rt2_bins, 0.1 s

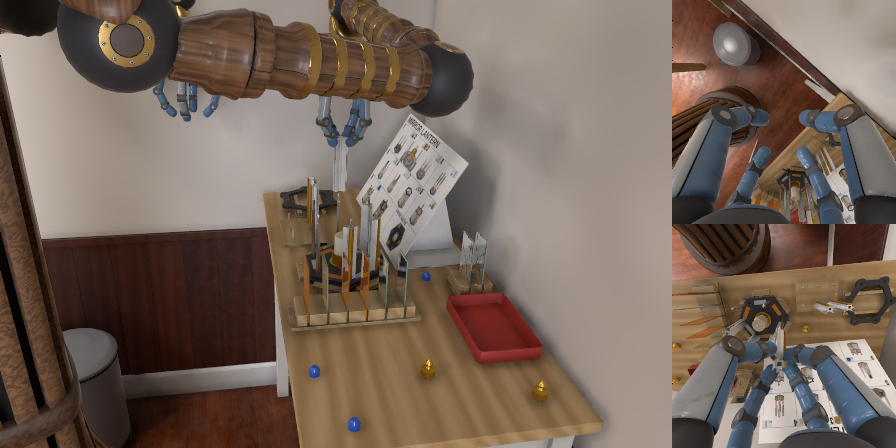R 650 86 304, -2 0 -100, 97 22 -2, 18, tips 0 -28 179, 13 0 178, 0 10 178, -25 0 178. L 466 491 299, 1 0 -100, 57 82 0, 66, tips 0 43 179, 42 0 179, 0 -42 179, -42 0 179. Camera -122 -893 694, 55 71 -44, 80 -60 3

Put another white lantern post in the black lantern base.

0 128 128 125 128 128 128 252 128 128 128 128 128 128 128 128 128 128 128 128 128 128 128 128 128 128 169 128 128 128 128 128 128 128 128 128 128 128 128
